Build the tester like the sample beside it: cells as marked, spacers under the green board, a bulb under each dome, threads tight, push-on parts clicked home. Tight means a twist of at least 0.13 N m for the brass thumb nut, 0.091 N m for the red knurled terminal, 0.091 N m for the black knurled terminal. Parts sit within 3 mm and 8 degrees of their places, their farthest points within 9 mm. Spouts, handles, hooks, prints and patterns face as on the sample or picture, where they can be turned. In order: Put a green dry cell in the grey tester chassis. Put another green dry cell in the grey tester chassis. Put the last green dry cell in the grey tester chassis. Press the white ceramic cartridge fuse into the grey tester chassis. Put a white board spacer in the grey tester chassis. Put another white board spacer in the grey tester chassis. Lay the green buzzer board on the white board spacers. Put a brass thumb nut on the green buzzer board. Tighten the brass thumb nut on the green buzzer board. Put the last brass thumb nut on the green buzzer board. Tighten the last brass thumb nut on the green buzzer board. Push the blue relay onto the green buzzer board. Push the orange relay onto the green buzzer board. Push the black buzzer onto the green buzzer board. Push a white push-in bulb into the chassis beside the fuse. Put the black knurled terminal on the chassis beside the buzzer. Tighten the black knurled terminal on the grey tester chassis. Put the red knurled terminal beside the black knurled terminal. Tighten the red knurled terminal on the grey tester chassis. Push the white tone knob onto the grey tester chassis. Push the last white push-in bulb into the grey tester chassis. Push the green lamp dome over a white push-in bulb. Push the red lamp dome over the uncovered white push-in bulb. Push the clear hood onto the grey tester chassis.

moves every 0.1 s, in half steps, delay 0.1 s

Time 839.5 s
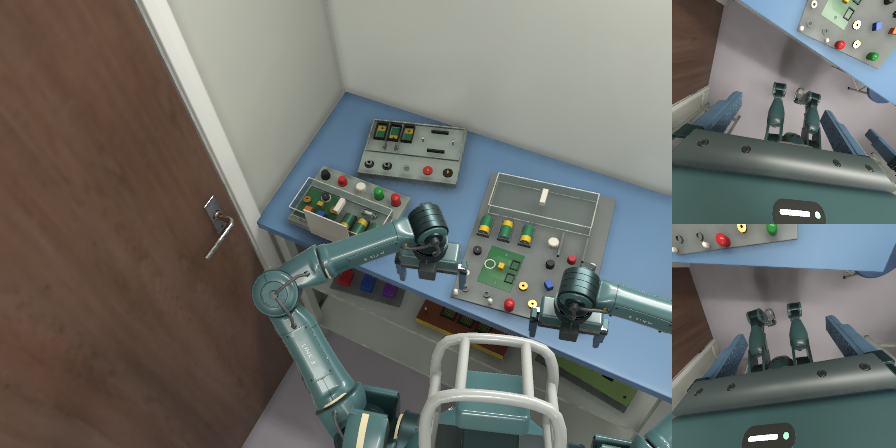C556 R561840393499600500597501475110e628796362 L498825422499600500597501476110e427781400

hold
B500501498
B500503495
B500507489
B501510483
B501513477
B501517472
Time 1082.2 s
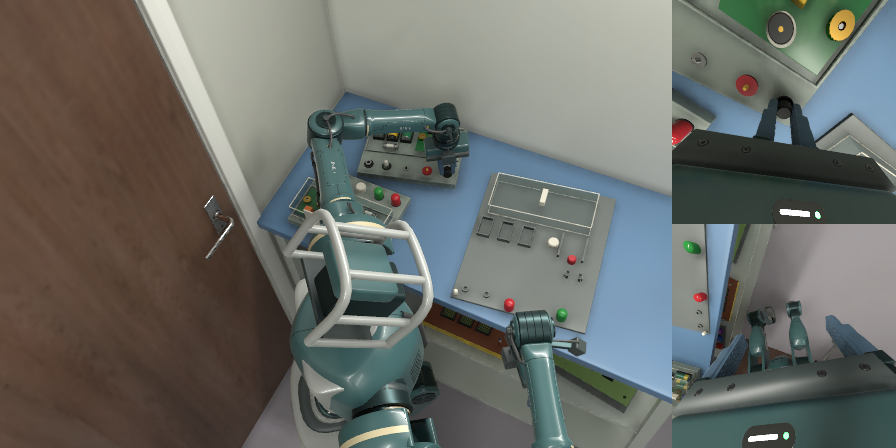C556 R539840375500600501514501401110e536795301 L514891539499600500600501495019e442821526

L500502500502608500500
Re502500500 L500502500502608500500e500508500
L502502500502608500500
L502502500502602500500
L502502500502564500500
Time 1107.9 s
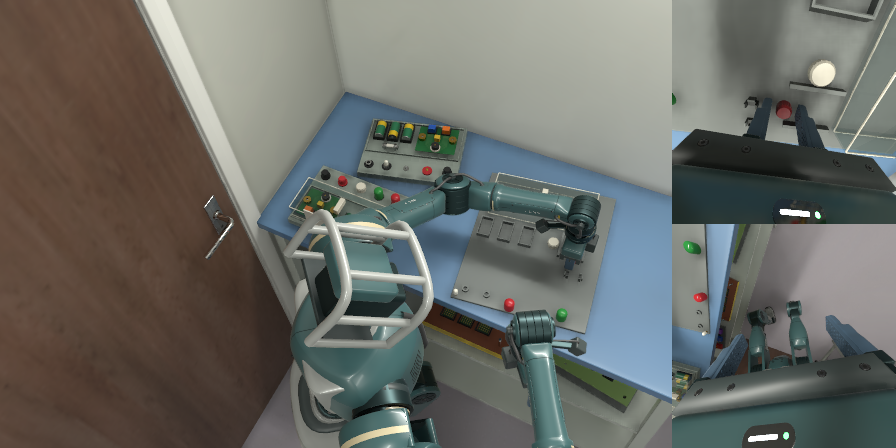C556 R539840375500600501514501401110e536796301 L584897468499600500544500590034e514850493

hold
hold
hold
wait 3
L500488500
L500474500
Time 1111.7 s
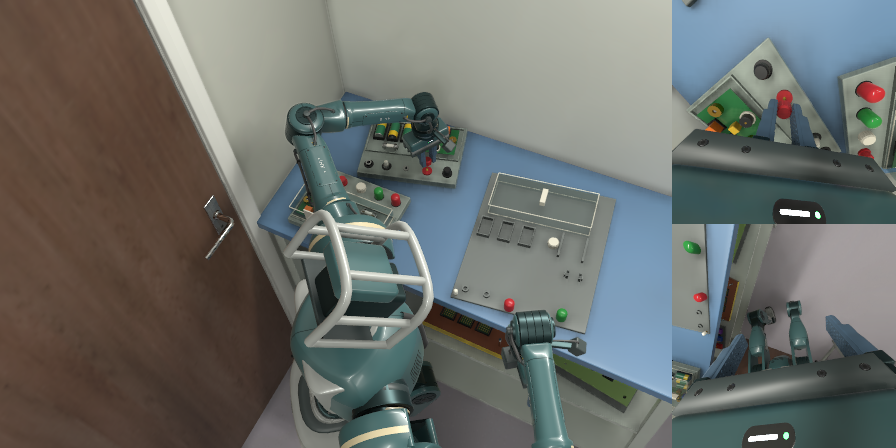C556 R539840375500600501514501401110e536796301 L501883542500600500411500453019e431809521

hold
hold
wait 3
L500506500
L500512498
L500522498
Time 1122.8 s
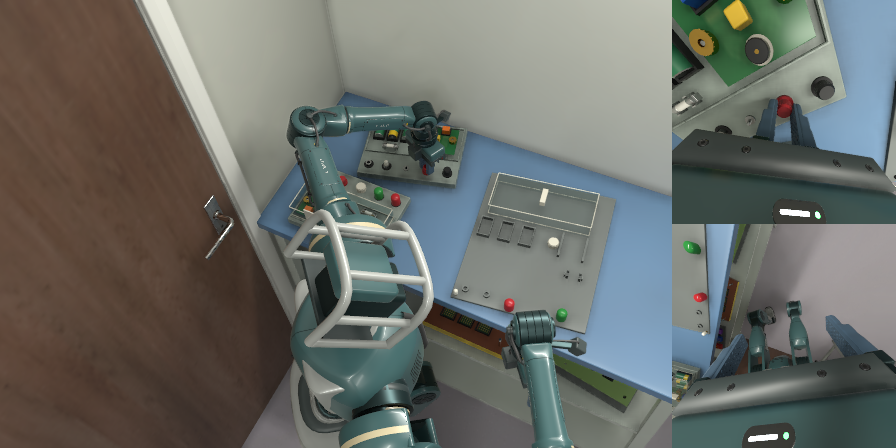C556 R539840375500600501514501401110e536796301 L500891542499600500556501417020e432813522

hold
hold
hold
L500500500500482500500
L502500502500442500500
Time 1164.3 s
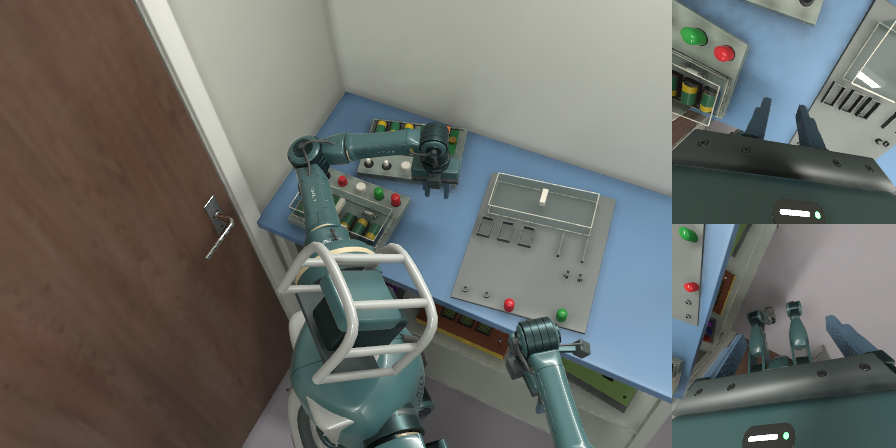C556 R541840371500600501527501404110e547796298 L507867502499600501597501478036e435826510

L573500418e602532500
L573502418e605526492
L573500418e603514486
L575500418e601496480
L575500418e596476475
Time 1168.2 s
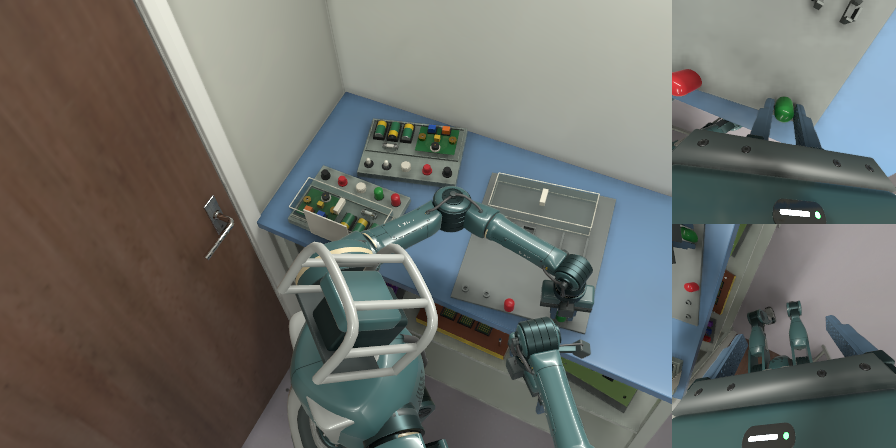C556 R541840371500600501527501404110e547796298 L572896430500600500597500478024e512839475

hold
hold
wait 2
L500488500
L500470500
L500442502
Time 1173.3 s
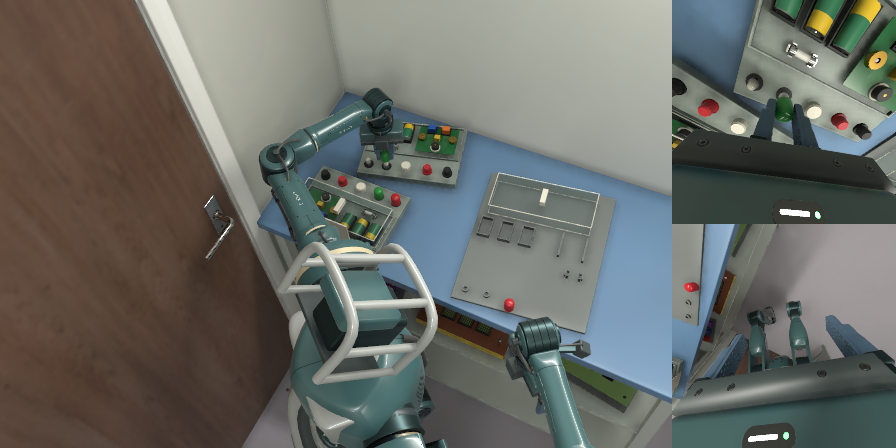C556 R541840371500600501527501404110e547796298 L473884550499600500600501495023e415821504

L500530500
L500522500
L500516500
L500516500
hold
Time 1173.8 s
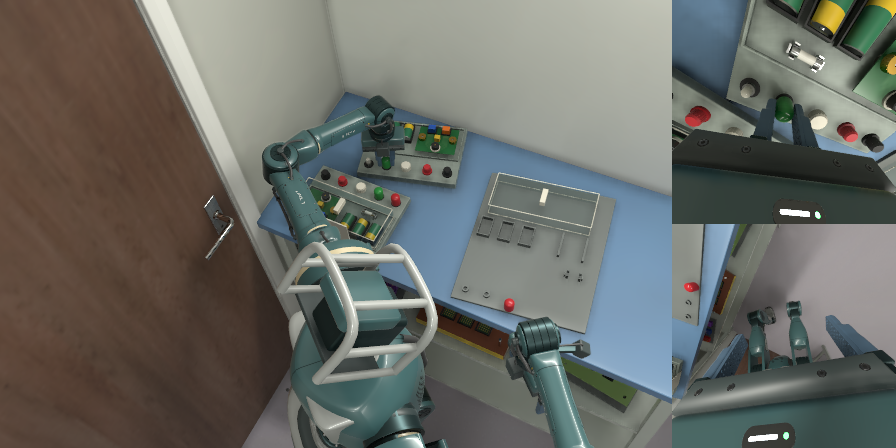C556 R541840371500600501527501404110e547796298 L473891550498600500600502495023e416821504

hold
hold
L500510500
L500514500
L500520500
L500524500
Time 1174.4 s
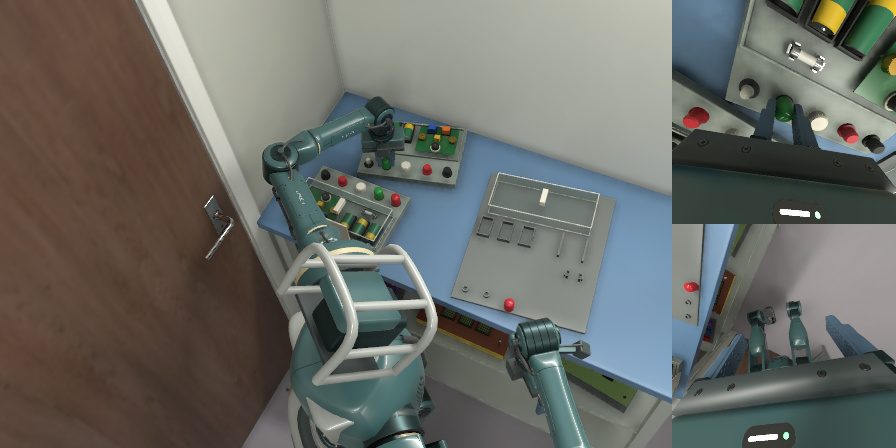C556 R540840371500600501527501404110e547796298 L473891550499600501600501495023e416821504

L500530500
L500534500
L500540500
L502506504498500500500
L502504502
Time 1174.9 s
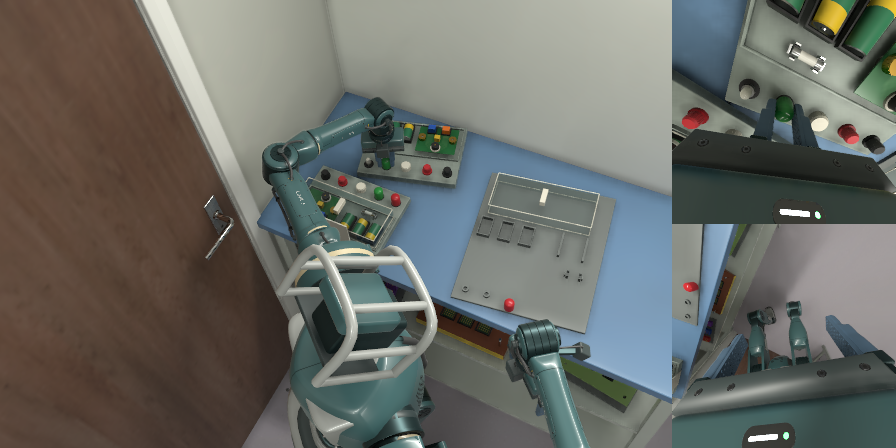C556 R540840370500600501527501404110e548796298 L473891550499600501600501495023e416821504

hold
hold
hold
hold
L502502500500502500500
L502500500
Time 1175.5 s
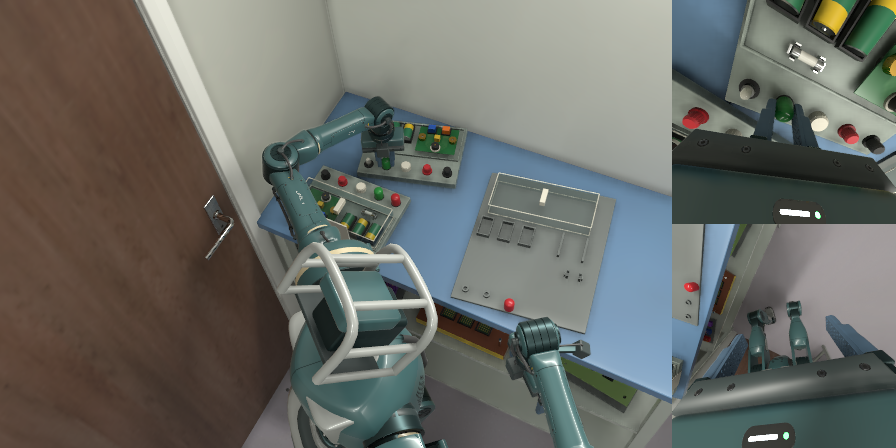C556 R541840371500600501527501404110e547796298 L473891550499600500600501495023e416821504

L502498500
hold
hold
L502498500500500500510
L502498500500500500506
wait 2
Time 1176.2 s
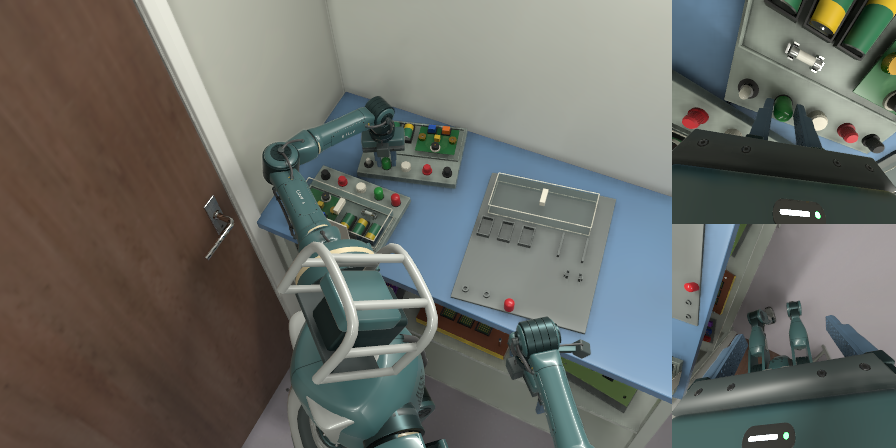C556 R541840371500600501527501404110e547796298 L473891550499600500600501495029e416821504

L500494500
L500482500
L498462500
L498436500
L504420492500500500507
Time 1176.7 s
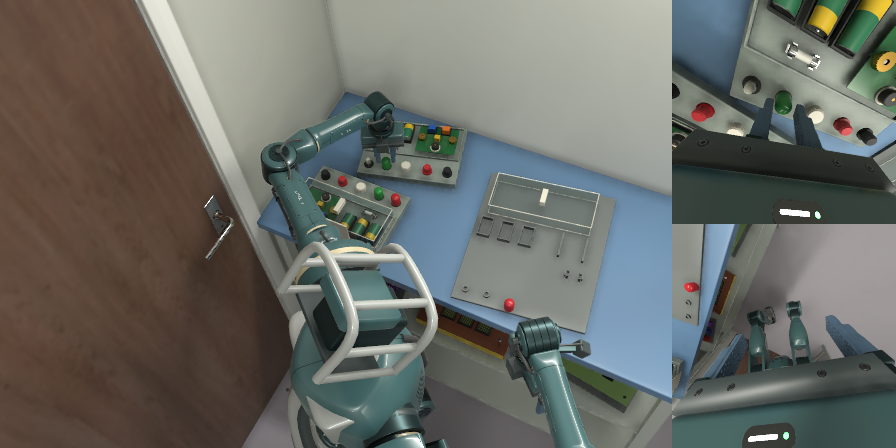C556 R541840371500600501527501404110e547796298 L473885550499600500600501495029e415821504

L513418481
L526430459500502500500
L542452434
L553474415500504502500
L557490407
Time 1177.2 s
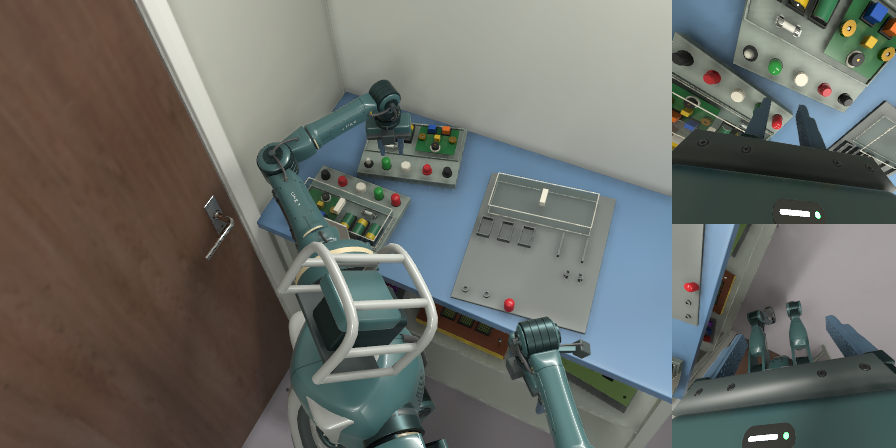C556 R541840371500600501527501404110e547796298 L480867539499600501600501494036e414820504

L559498405498504500500
L559500407498504500500
L559502405498504500500
L559502405498504500500
L559500405498504500500
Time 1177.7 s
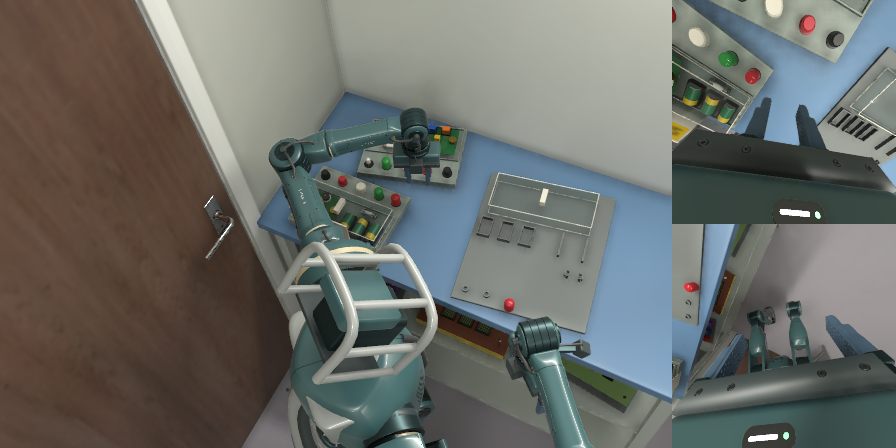C556 R541840371500600500527501404110e547796298 L496867514499600501599502490036e421821507

L559500405500504498500
L559500407500504500500
Re500500498 L559500407e583512513
L559500405498504500500
L559500405
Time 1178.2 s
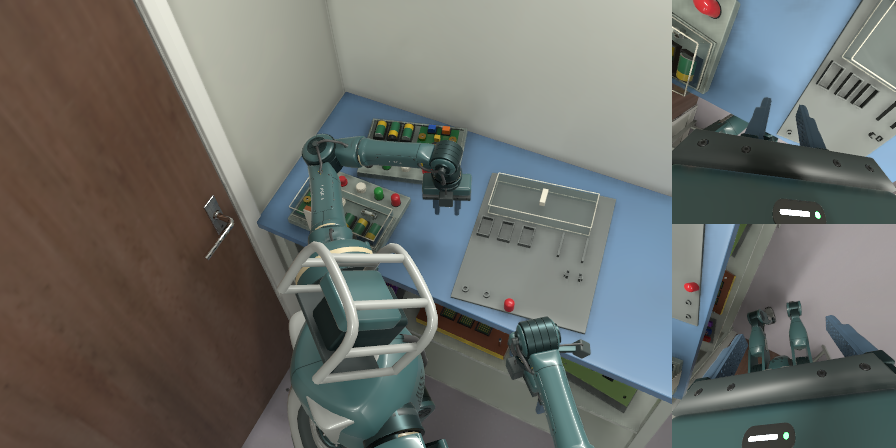C556 R541840371500600501527501404110e547796298 L512867489499600501599501487036e440826511

L557502405500504500500
L559500405500504500500
L559500405500504498500
L559500407498504498500e604502470
L557502407498504500500
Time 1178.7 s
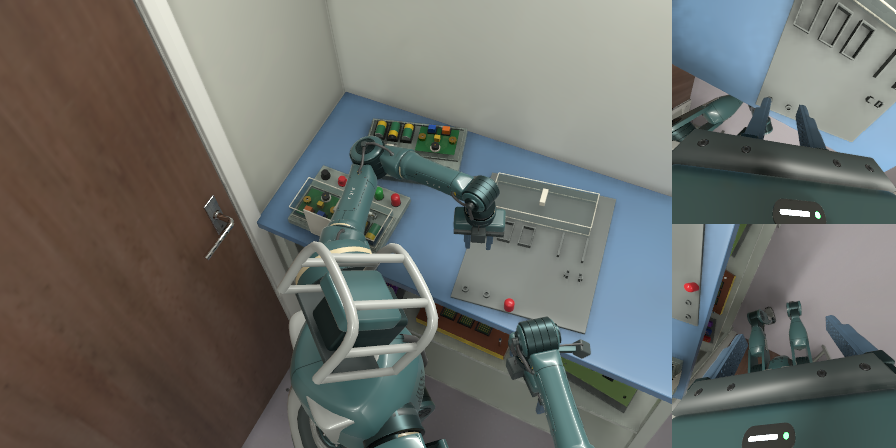C556 R541840371500600500527501404110e547796298 L528867463499600501599501483036e468829508

R500500500 L559506407500504500500
L553522415
L544542426500504498500
L531562452
L515574477498504500500
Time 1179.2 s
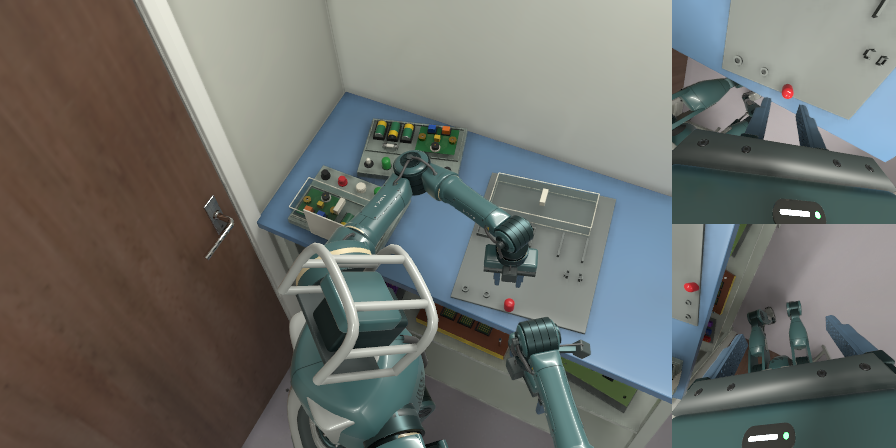C556 R541840371500600501527501404110e547796298 L542873441499600501598501479036e493831497

L504568494
L500550498500502498500
L500528500500502498500
hold
hold
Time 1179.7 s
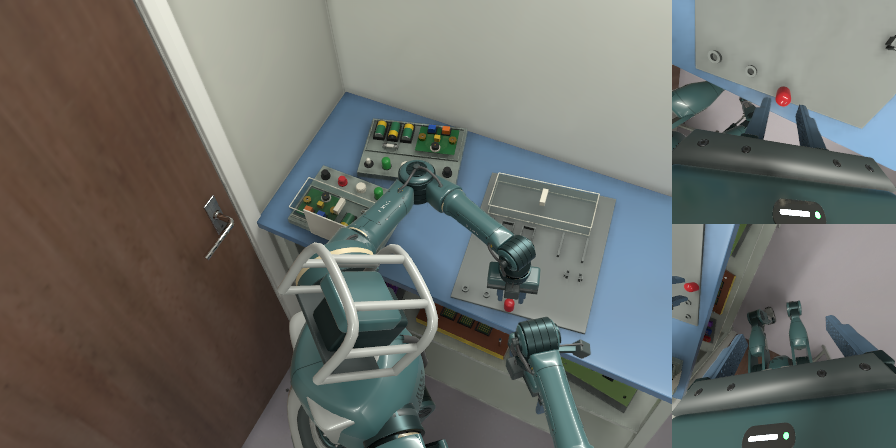C556 R541840371500600501527501404110e547797298 L543886439500600501597501477036e494838495

hold
L500500500
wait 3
L500508500
L498518502
L498534502
L500542500
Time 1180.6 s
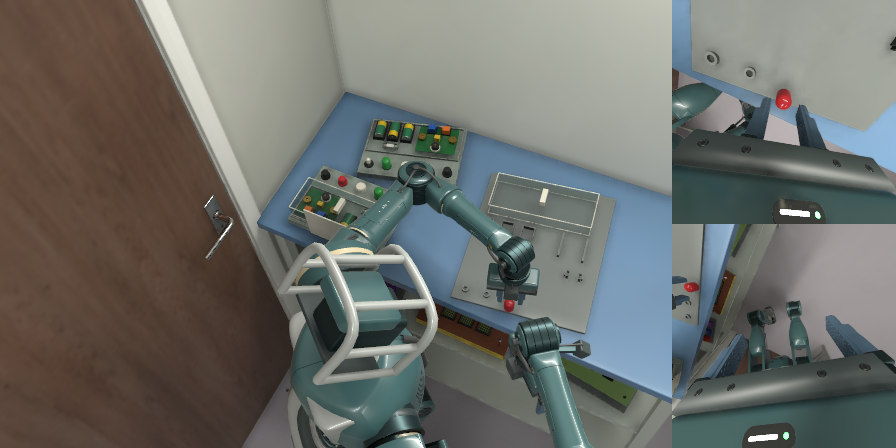C556 R541840371500600501527501404110e547797298 L543889439500600501597500477036e493839495

L500538500
L500526500
L500512500
hold
L500500500
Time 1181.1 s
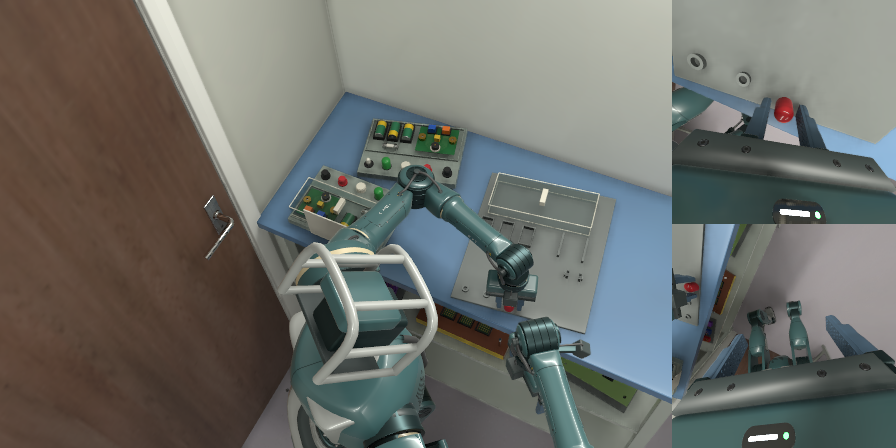C556 R541840371500600501527501404110e547797298 L542896439500600501597500477036e493842495

L500500500500500500464
hold
hold
hold
hold
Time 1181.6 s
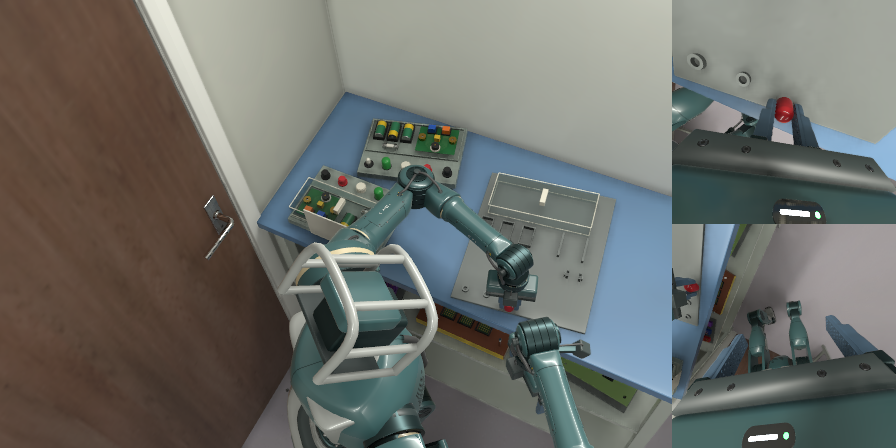C556 R541840371500600501527501404110e547797298 L542896439500600501597500477023e493842495

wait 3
L500488500
L500470500
L500444500
L500424500
L500406502
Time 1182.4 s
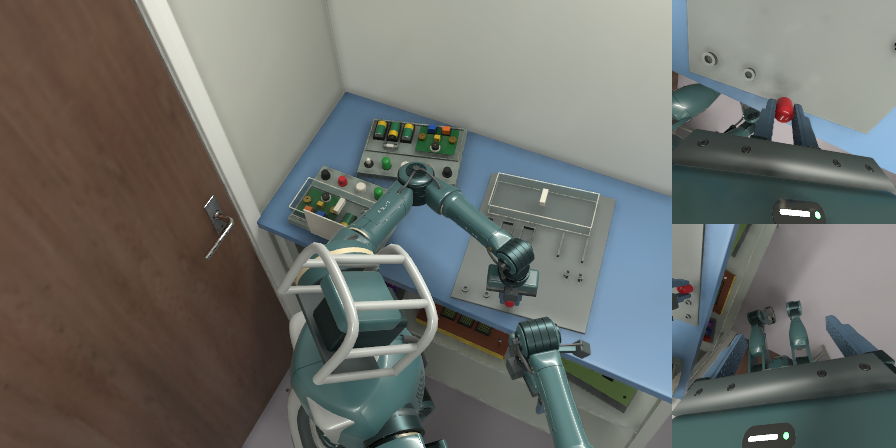C556 R541840371500600501527501404110e547797298 L543888439500600501597500477023e493840495

L494400508
L478414529e479450521
L463436552e452446535
L450462573e423464548
L439482587
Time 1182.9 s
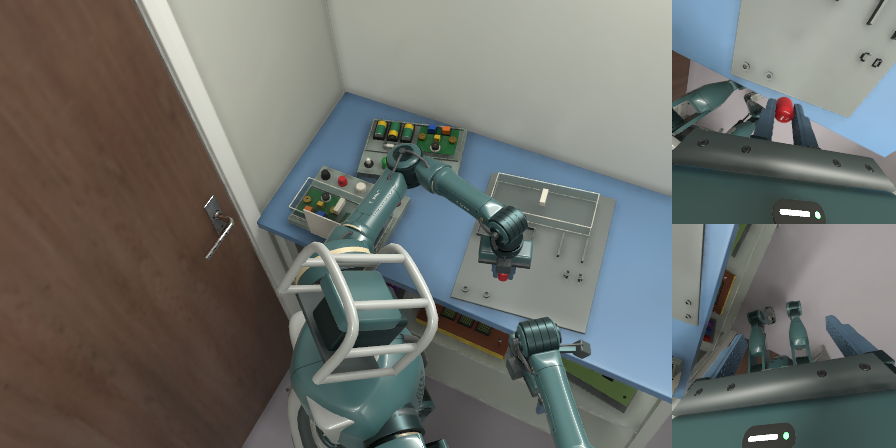C556 R541840371500600501527501404110e548796298 L537866447500600501597500477023e489827499

L435498591
L435500591
L435500591
L435500593
L437500593
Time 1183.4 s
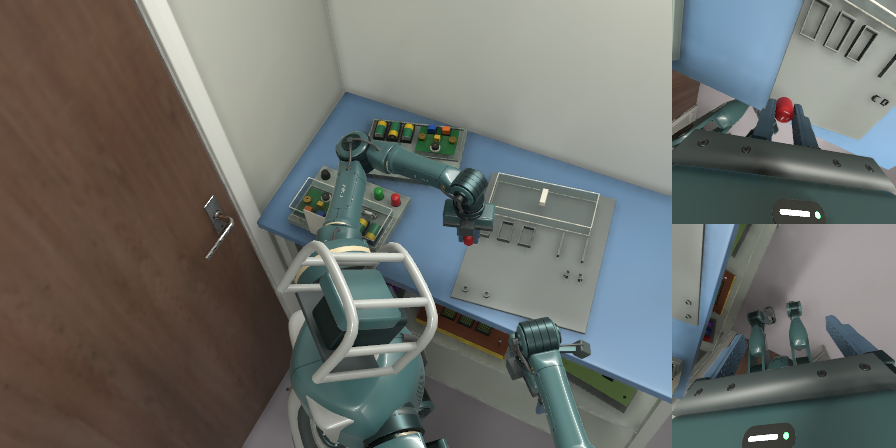C556 R541840371500600501527501404110e548796297 L519865471500600500597500477023e461825510

L437500593
L435500591
L435500591
L435498593
L435500593e421496480
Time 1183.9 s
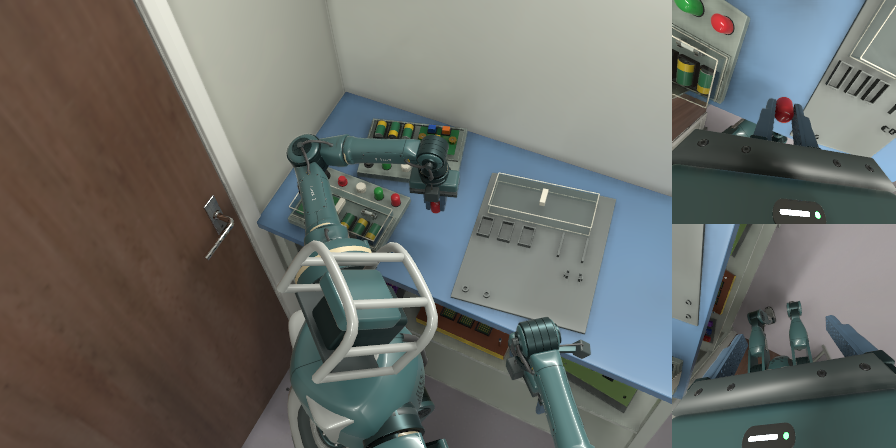C556 R541840371500600501527501404110e548796297 L502865496499600500597501477023e432823510

L435500593
L435500593
L435498593
L435500591
L435500591e465498482
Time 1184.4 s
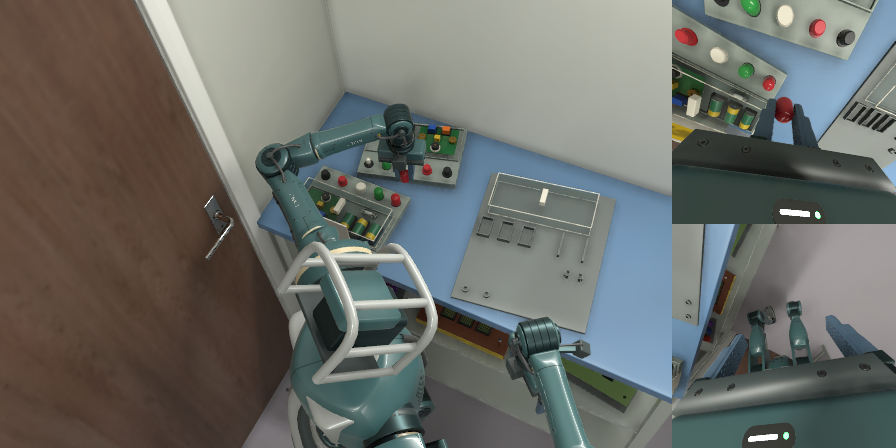C556 R541840371500600501527501404110e547796298 L484865521499600500597501478023e414821503

L437500593e475504487
L437500593
L435502591
L441506581
L452512569
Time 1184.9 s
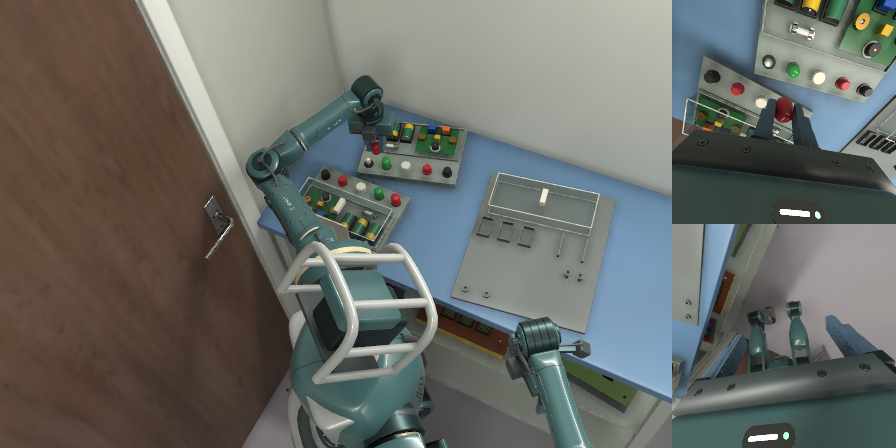C556 R541840371500600501527501404110e548796297 L467865545499600500597501478023e408820500

L469524544
L485538523
L496556508
L500568502
L500558498e498510500
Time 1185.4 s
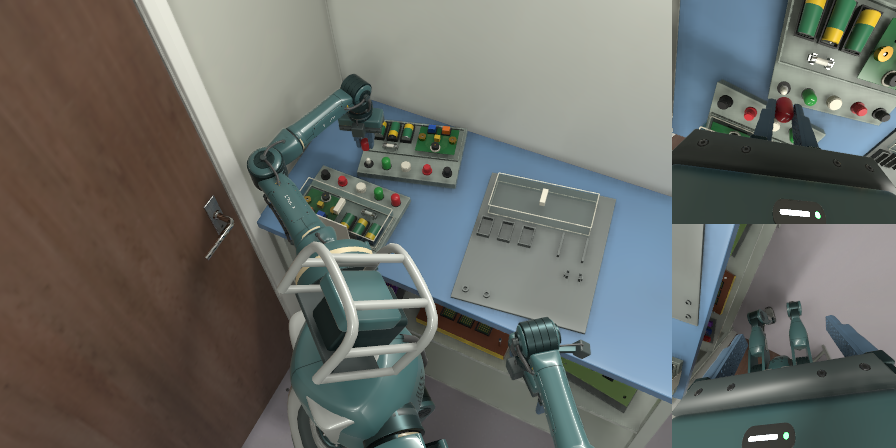C556 R541840371500600501527501404110e548796297 L461875554499600500597501477023e408820500

L502538498e500506500
L502518500e500502500
hold
hold
hold
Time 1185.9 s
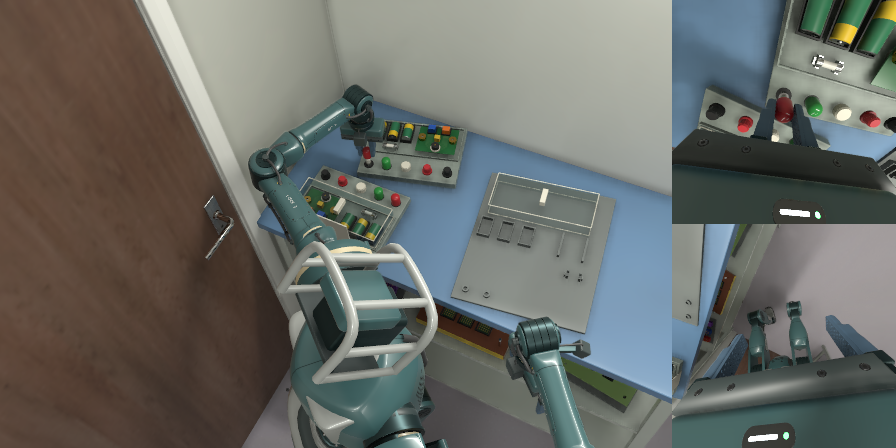C556 R541840371500600501527501404110e548796298 L461882553499600500597501477023e408821500

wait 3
L500506498
L500516498
L498526498
L500534500
L500530500
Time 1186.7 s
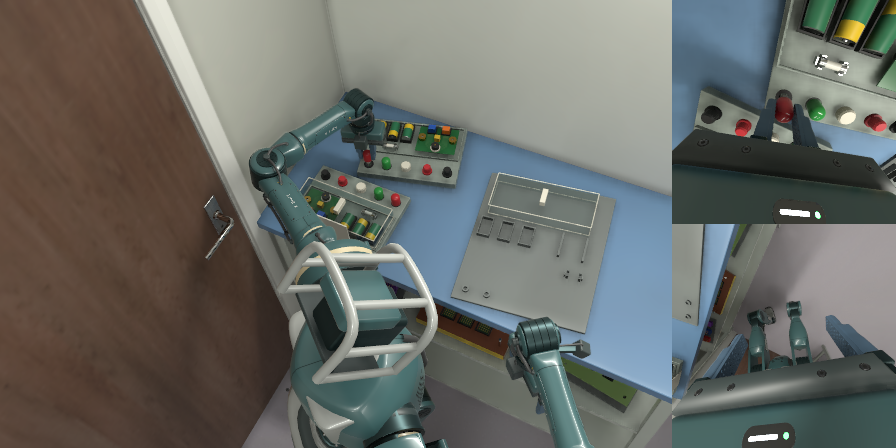C556 R541840371500600501527501404110e548796298 L461886553499600500597501477023e409821501

L500522500
L500516500
L500514500
L500508500
hold
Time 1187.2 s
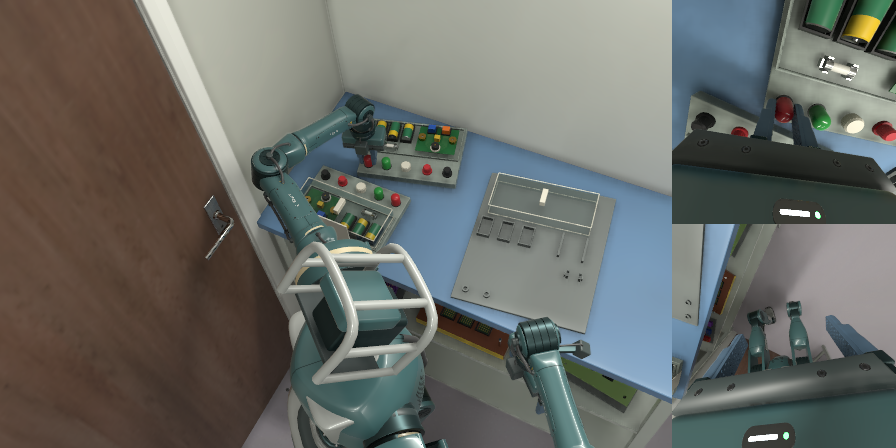C556 R541840371500600501527501404110e548796298 L461891553499600500597501477023e409821501

hold
L500510500
L500514500
L500518500
L500524500
L500528500
L500534500
